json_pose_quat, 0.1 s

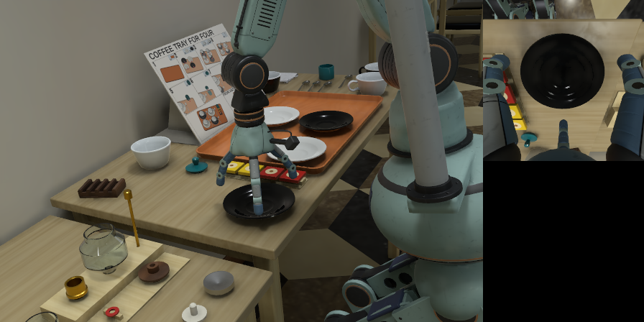R 234 198 811, 0 0 -100, 50 87 0, 142, tips 0 -91 141, 79 46 141, -78 45 141. Base. Camera -252 1000 1305, 49 -77 -41, -86 -50 -11
{"arm": {"position": [0.234, 0.198, 0.811], "rotation": [0.000, -0.258, -0.966, 0.000], "gripper": 0.142, "thumb": [0.000, -0.091, 0.141], "index": [0.079, 0.046, 0.141], "middle": [-0.078, 0.045, 0.141]}, "base": [0.000, 0.000, 0.000]}

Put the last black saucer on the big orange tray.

{"arm": {"position": [0.233, 0.197, 0.791], "rotation": [0.000, -0.258, -0.966, -0.001], "thumb": [0.000, -0.092, 0.141]}}
